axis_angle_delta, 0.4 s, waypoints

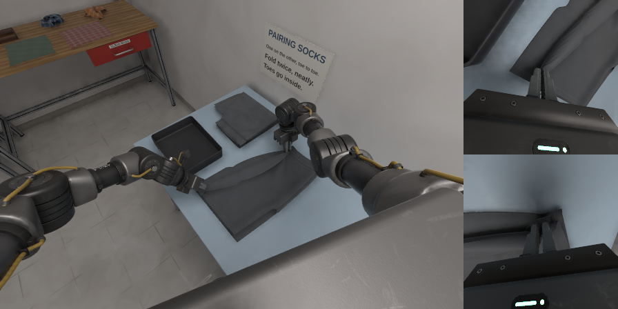R 583 -458 841, -15 -14 -98, 20 -97 11, 8. L 525 -49 850, 5 -48 -87, -72 -62 30, 4. Base. Head -20 54. Camera 119 -26 1592, 55 -20 -81, -34 -94 0

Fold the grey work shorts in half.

right position: 0.2 -0.1 -1.2; rotation: -0.39 0.92 0.00 3.4; gripper: 0.5
left position: 0.2 -0.1 -1.6; rotation: 0.40 0.90 -0.18 2.4; gripper: 0.2
base: 0.0 0.0 0.0
